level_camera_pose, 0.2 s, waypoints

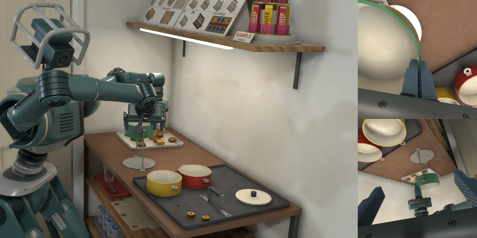R -98 435 1515, -5 70 71, -100 0 -8, 110. L -80 541 1893, 0 100 0, 94 1 -33, 2. Base. Camera 725, 1 26 97, 100 -5 0
R476609629495570571400500492110 L480635723500600500594501467002 B500500500

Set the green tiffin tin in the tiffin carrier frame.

R476609629495570571400501492110 L480637723499600500594501466000
